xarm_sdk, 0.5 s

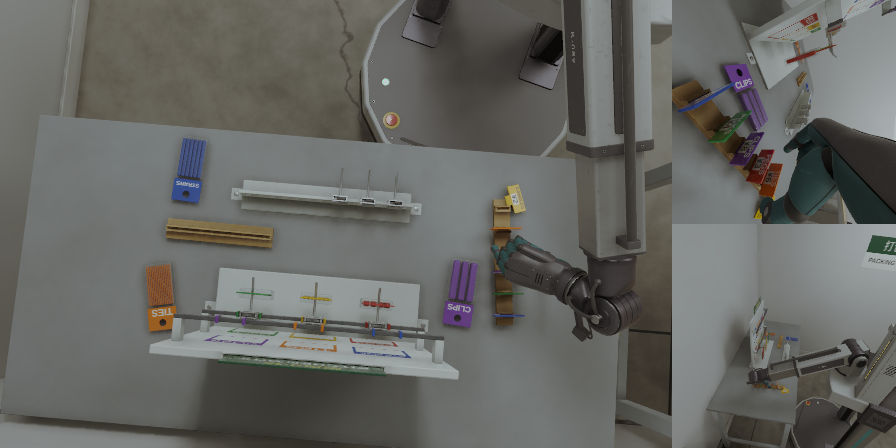R 502 143 818, -52 -15 -84, 27 -96 1, 41, tips 15 7 122, 15 88 122, 6 37 87, -8 32 78, -18 32 70. Base. Camera 689 -154 2066, -9 -3 -99, -35 94 0
arm.set_servo_cartesian([501.5, 142.9, 817.9, 179.5, 32.8, 15.2])
arm.set_gripper_position(374)
arm.move_thumb(14.9, 6.6, 122.0)
arm.move_index(15.4, 88.5, 122.4)
arm.move_middle(5.7, 36.5, 87.0)
arm.move_ring(-8.4, 31.8, 78.1)
arm.move_little(-18.4, 32.1, 70.1)
base.move(0.0, 0.0, 0.0)

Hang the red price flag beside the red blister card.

arm.set_servo_cartesian([504.4, 132.3, 792.3, 180.0, 32.9, 20.5])
arm.move_thumb(14.9, 5.7, 121.9)
arm.move_index(15.4, 87.5, 122.3)
arm.move_middle(6.0, 36.7, 87.8)
arm.move_ring(-8.3, 31.6, 77.4)
arm.move_little(-18.0, 31.8, 69.6)
base.move(-0.1, 0.0, 0.0)
